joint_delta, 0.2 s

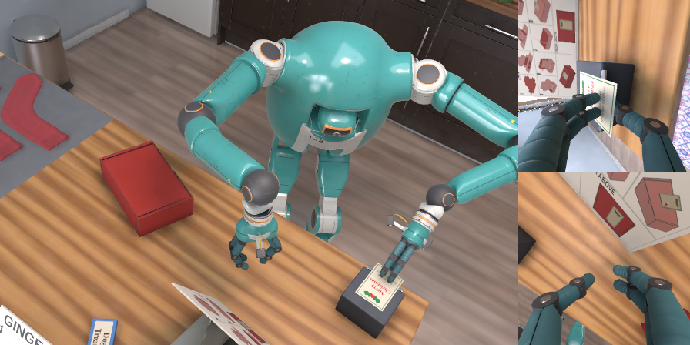R joints 103 57 -54 71 86 -100 117, 629 -235 160, 5 6 -100, 16 -99 -5, 26, tips 0 -22 145, 12 21 147, -12 21 147. L joints 87 74 -74 118 -143 32 -124, 590 112 80, 64 -51 -57, -46 34 -82, 10, tips 0 14 145, 12 -14 146, -12 -11 147. Torso joints 393. Base. Camera 1273 -334 1128, -68 8 -72, -1 99 12

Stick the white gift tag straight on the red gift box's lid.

R500500500500500500500501t500500500i500501500m500500500 L500500500500500500500493t500496500i500504500m500505500
